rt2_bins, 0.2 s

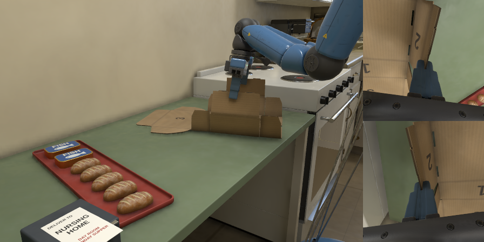R 501 -289 929, 14 -19 -97, -12 97 -21, 2. L 465 -2 930, 10 19 -98, -12 98 18, 2. Base. Camera 180 1041 1172, 40 -87 -30, -91 -42 -2

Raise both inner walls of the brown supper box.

0 129 113 125 150 131 129 254 126 144 125 106 130 129 254 128 128 128
